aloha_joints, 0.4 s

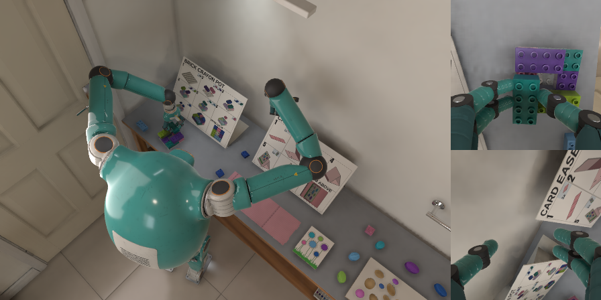R joints 89 76 -45 107 81 -94 -138, 529 -277 1166, 51 -2 -86, -85 -15 -50, 67, tips 0 -43 145, 12 41 146, -12 41 147. L joints 100 59 -110 106 93 -54 36, 437 196 832, 0 -2 -100, -88 48 -1, 27, tips 0 22 145, 12 -22 146, -12 -22 146. Torso joints 476. Base. Camera -409 -406 2281, 49 18 -85, 38 -92 2
[1.740, 1.024, -1.920, 1.842, 1.622, -0.947, 0.620, 0.21, 0.000, 0.022, 0.145, 0.012, -0.022, 0.146, -0.012, -0.022, 0.146, 1.553, 1.321, -0.792, 1.868, 1.409, -1.646, -2.404, 0.53, 0.000, -0.043, 0.145, 0.012, 0.041, 0.146, -0.012, 0.041, 0.147, 0.476, 0.000, 0.000, 0.000]

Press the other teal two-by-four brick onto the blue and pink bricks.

[1.708, 1.006, -1.925, 1.829, 1.593, -0.921, 0.634, 0.10, 0.000, 0.010, 0.141, 0.012, -0.013, 0.144, -0.012, -0.012, 0.144, 1.553, 1.321, -0.792, 1.868, 1.409, -1.646, -2.404, 0.53, 0.000, -0.043, 0.145, 0.012, 0.041, 0.146, -0.012, 0.042, 0.146, 0.476, 0.000, 0.000, 0.000]
